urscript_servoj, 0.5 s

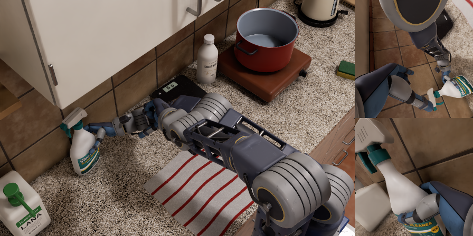R joints -10 72 -3 62 112 59 -55, 878 151 981, -16 96 -22, 99 16 0, 54, tips 13 5 105, 18 72 106, 3 72 106, -10 72 102. L joints -24 -6 -13 129 1 -4 -58, 661 66 1223, 62 38 -68, -59 80 -9, 54, tips 13 6 105, 13 -85 105, 5 -36 62, -8 -34 55. Torso joints 595. Camera 87 550 2151, 43 -46 -78, -72 -69 1
servoj([-0.1683, 1.2599, -0.0543, 1.0900, 1.9536, 1.0286, -0.9516]) # right
rq_move(85) # right
set_thumb([0.013, 0.005, 0.105]) # right
set_index([0.018, 0.072, 0.106]) # right
set_middle([0.003, 0.072, 0.106]) # right
set_ring([-0.010, 0.072, 0.102]) # right
servoj([-0.4144, -0.0962, -0.2247, 2.2482, 0.0126, -0.0692, -1.0199]) # left
rq_move(85) # left
set_thumb([0.013, 0.006, 0.105]) # left
set_index([0.013, -0.085, 0.105]) # left
set_middle([0.005, -0.036, 0.062]) # left
set_ring([-0.008, -0.034, 0.055]) # left
set_torso([0.595])

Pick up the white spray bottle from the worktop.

servoj([-0.1679, 1.2589, -0.0542, 1.0926, 1.9535, 1.0294, -0.9524]) # right
rq_move(144) # right
set_thumb([0.015, 0.040, 0.098]) # right
set_index([0.017, 0.051, 0.103]) # right
set_middle([0.003, 0.059, 0.103]) # right
set_ring([-0.010, 0.067, 0.102]) # right
rq_move(86) # left
set_ring([-0.008, -0.033, 0.055]) # left
